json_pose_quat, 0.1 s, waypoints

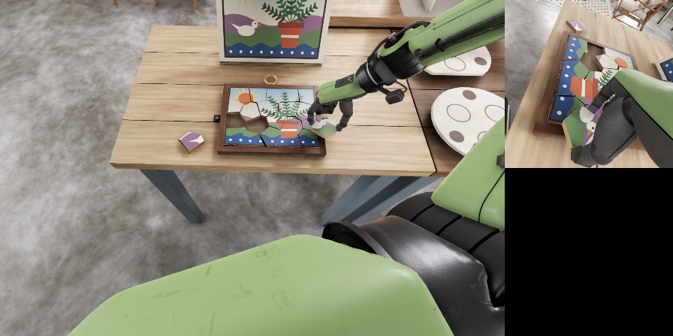R 414 -310 54, -17 3 -98, 59 81 -7, 35, tips 15 12 124, 15 80 125, 7 45 62, -10 43 55. Base. Head -17 64. Camera 109 -19 575, 42 -13 -90, -30 -95 0
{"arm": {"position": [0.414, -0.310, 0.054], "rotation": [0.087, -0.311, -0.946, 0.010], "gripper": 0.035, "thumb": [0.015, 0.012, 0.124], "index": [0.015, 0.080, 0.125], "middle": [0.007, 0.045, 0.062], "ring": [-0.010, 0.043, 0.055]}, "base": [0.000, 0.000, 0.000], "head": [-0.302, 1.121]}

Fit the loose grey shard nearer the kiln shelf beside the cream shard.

{"arm": {"position": [0.415, -0.311, 0.054], "rotation": [0.085, -0.313, -0.946, 0.011], "gripper": 0.020, "thumb": [0.015, 0.025, 0.123], "index": [0.016, 0.069, 0.124], "ring": [-0.010, 0.042, 0.056]}, "base": [0.000, 0.000, 0.063], "head": [-0.313, 1.122]}
